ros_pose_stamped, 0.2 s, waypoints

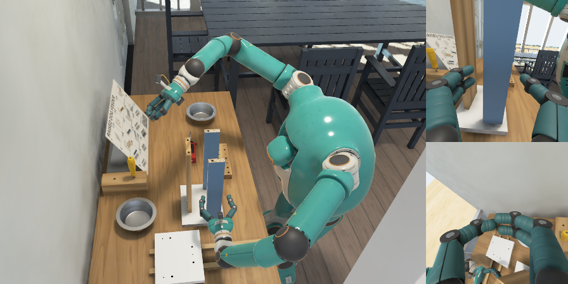R 633 2 504, 70 57 -44, 36 -81 -47, 0, tips 0 -9 129, 12 4 128, -12 8 131. L 412 121 192, 1 -100 3, -100 -1 3, 80, tips 0 49 145, 12 -48 147, -12 -47 146. Base. Camera 576 954 1283, -12 -72 -68, -99 13 4
right_pose: {position: {x: 0.6326, y: 0.0020, z: 0.5040}, orientation: {x: -0.847, y: -0.058, z: -0.432, w: 0.305}}
right_gripper: {position: 0.0000}
right_thumb: {thumb_x: 0.0000, thumb_y: -0.0090, thumb_z: 0.1293}
right_index: {index_x: 0.0115, index_y: 0.0043, index_z: 0.1281}
right_middle: {middle_x: -0.0115, middle_y: 0.0082, middle_z: 0.1306}
left_pose: {position: {x: 0.4119, y: 0.1207, z: 0.1917}, orientation: {x: 0.500, y: -0.483, z: 0.502, w: 0.514}}
left_gripper: {position: 0.0797}
left_thumb: {thumb_x: 0.0000, thumb_y: 0.0493, thumb_z: 0.1452}
left_index: {index_x: 0.0115, index_y: -0.0476, index_z: 0.1468}
left_middle: {middle_x: -0.0115, middle_y: -0.0473, middle_z: 0.1463}
base: {forward: 0.0000, left: 0.0000, turn_left: 0.000}

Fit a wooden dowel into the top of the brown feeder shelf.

right_pose: {position: {x: 0.6175, y: -0.0009, z: 0.4946}, orientation: {x: -0.816, y: -0.122, z: -0.466, w: 0.320}}
right_thumb: {thumb_x: 0.0000, thumb_y: -0.0068, thumb_z: 0.1277}
right_index: {index_x: 0.0115, index_y: 0.0047, index_z: 0.1286}
right_middle: {middle_x: -0.0115, middle_y: 0.0043, middle_z: 0.1285}
left_pose: {position: {x: 0.4118, y: 0.1206, z: 0.1918}, orientation: {x: 0.500, y: -0.483, z: 0.503, w: 0.513}}
left_gripper: {position: 0.0802}
left_thumb: {thumb_x: 0.0000, thumb_y: 0.0497, thumb_z: 0.1451}
left_index: {index_x: 0.0115, index_y: -0.0483, index_z: 0.1467}
left_middle: {middle_x: -0.0115, middle_y: -0.0477, middle_z: 0.1463}
base: {forward: 0.0000, left: -0.0001, turn_left: 0.000}
